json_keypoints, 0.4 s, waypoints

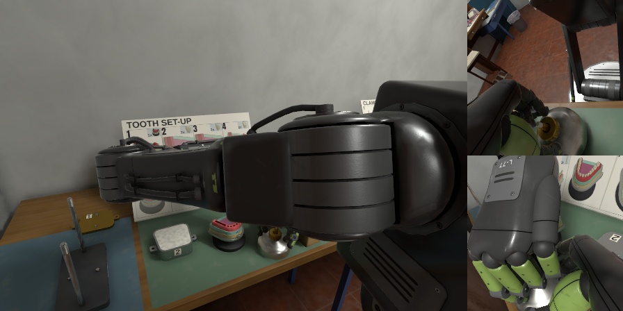R 333 113 27, -58 52 -62, 67 74 0, 46, tips 17 5 125, 16 87 125, 7 44 65, -10 43 57, -22 41 52. L 324 118 49, -1 1 -100, 71 71 0, 26, tips 15 -18 124, 15 -74 125, 6 -44 72, -10 -40 63, -22 -39 57. Base. Camera -128 351 482, 89 -22 -41, -23 -97 4
{"right": {"points": [402.9, 50.5, 101.1, 310.9, 89.1, 26.8, 354.6, 137.9, 26.8], "thumb": [16.9, 5.4, 124.6], "index": [16.4, 87.4, 125.4], "middle": [6.5, 44.5, 64.8], "ring": [-9.8, 42.7, 57.4], "little": [-21.6, 40.7, 52.5]}, "left": {"points": [325.4, 117.8, 169.5, 340.6, 134.6, 49.4, 308.3, 102.2, 49.5], "thumb": [14.5, -18.4, 123.8], "index": [15.4, -74.3, 125.3], "middle": [6.2, -43.8, 72.5], "ring": [-10.2, -40.3, 62.7], "little": [-21.5, -39.3, 57.0]}, "base": [0.0, 0.0, 0.000]}

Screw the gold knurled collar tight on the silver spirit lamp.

{"right": {"points": [401.6, 50.3, 98.0, 314.8, 94.1, 23.3, 348.2, 131.6, 23.3], "thumb": [12.1, 11.5, 124.6], "index": [15.4, 80.3, 125.6], "middle": [6.5, 44.5, 65.6], "ring": [-9.8, 42.8, 57.1], "little": [-21.3, 40.7, 52.5]}, "left": {"points": [325.2, 118.4, 170.1, 323.9, 141.4, 50.0, 324.5, 95.0, 50.1], "thumb": [14.7, -17.9, 123.9], "middle": [6.2, -43.6, 73.6], "ring": [-10.1, -40.2, 65.4], "little": [-21.5, -39.5, 58.6]}, "base": [0.0, -0.1, 0.000]}
